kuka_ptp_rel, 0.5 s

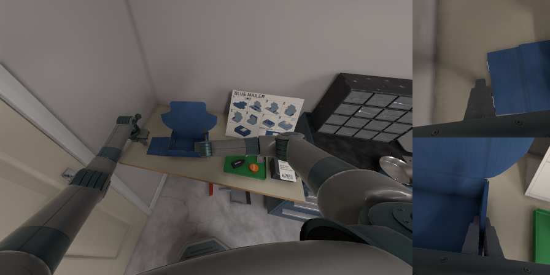R joints 52 25 -91 90 12 -74 97, 686 -141 34, 63 -16 -76, -25 -97 -1, 9. L joints 46 12 -30 48 28 -73 -2, 792 248 22, 25 -5 -97, -25 -97 -2, 0. Torso joints 924. Base. Head -12 50. Camera 130 -15 795, 63 -13 -77, -21 -98 0

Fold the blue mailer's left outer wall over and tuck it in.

R: GRIP(4.4)
L: PTP_REL {A1 -0.59, A2 -0.14, A3 -0.12, A4 1.16, A5 -0.38, A6 -0.44, A7 0.79}
